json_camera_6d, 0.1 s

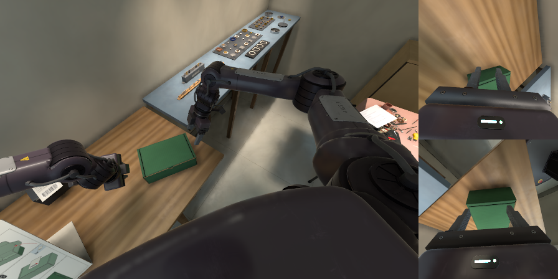R -72 -22 698, -33 65 69, 40 75 -52, 84. L -332 121 607, -19 17 97, -22 -97 13, 34. Base. Camera 695, 0 -57 -82
{"right": {"position": [-0.072, -0.022, 0.698], "rotation": [0.855, -0.107, 0.507, 0.403, 0.752, -0.521], "gripper": 0.084}, "left": {"position": [-0.332, 0.121, 0.607], "rotation": [-0.957, 0.186, -0.221, -0.219, -0.967, 0.131], "gripper": 0.034}, "base": [0.000, 0.000, 0.000]}

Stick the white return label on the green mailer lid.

{"right": {"position": [-0.072, -0.022, 0.697], "rotation": [0.855, -0.106, 0.508, 0.403, 0.752, -0.521], "gripper": 0.084}, "left": {"position": [-0.389, 0.124, 0.604], "rotation": [-0.948, 0.183, -0.260, -0.214, -0.972, 0.096], "gripper": 0.034}, "base": [0.000, 0.000, 0.000]}
